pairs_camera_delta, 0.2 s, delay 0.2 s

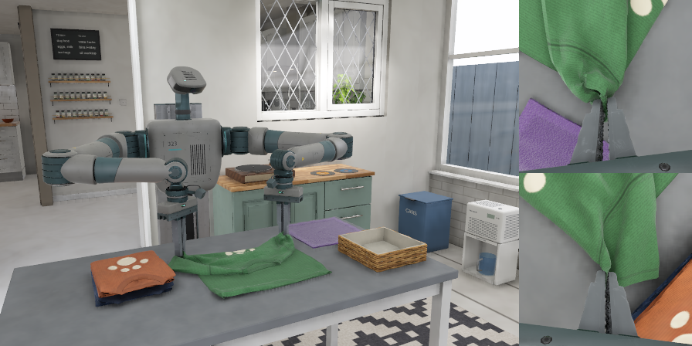R -249 246 1295, 2 98 18, -53 16 -83, 3. L 85 210 1453, 2 98 18, -92 -5 38, 7. Base. Camera 517, -1 -98 -19

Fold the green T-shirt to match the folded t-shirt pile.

R: position x=+0 y=+1 z=+1 rotation rx=+0.1 ry=+0.0 rz=+0.0 grip=+32 | L: position x=+0 y=+1 z=+1 rotation rx=+0.4 ry=-0.1 rz=-0.1 grip=+38
